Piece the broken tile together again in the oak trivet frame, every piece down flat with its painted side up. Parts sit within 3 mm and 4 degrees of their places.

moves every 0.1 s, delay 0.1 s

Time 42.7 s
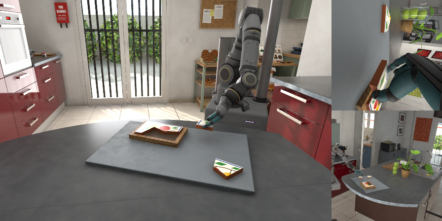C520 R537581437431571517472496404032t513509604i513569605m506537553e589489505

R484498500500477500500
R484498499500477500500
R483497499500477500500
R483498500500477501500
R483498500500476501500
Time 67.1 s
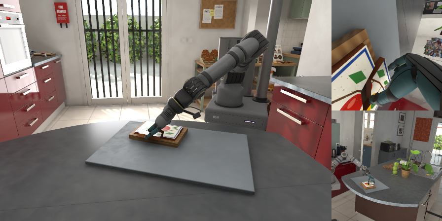C520 R488588432449573546446515417044t513501605i512578606m505536562e584514471

R507499498
R507499501
R505500504
R503501507
R502501508
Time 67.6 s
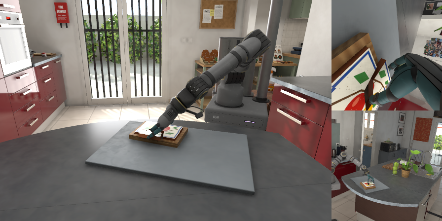C520 R491588432449573546447515417044t513501605i512578606m505536562e586514471

R502501508
R502501508i501500500
R502501508
R502501508i501499500
R502501507
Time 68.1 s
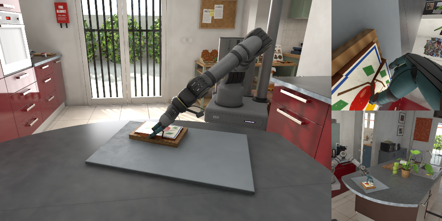C520 R492588436449573546446515417044t513501605i513579605m505536562e587512472

R502500506
hold
Ri500499500
hold
hold
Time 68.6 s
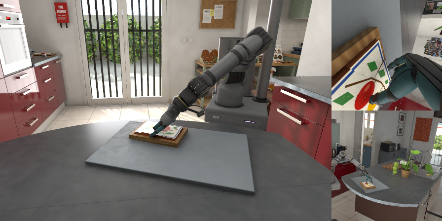C520 R493588437449573546446515417044t513501605i513578605m505536562e588511473

Ri499500500
R499498500t500494500i499507500
R499496498t500489498i500512498
R498489498
R499481499t500494499
R501468501
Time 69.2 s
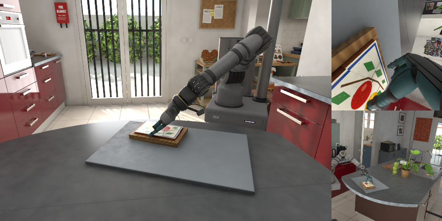C520 R492586437449573546446515417058t513491603i513586605m505536562e588511474

R503455504i500503499
R507445508
R512441513
R517446517
R518457518
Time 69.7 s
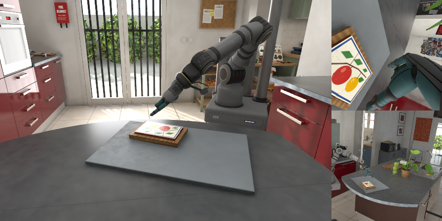C520 R496565440449573545447514417060t513489603i513588604m505536562e591501483

R515472515
R508486509
hold
hold
hold
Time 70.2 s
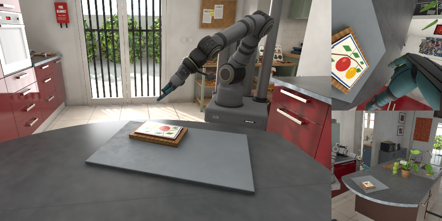C520 R500556445449573545447515417060t513489603i513588604m505536562e595495493

hold
hold
hold
hold
hold
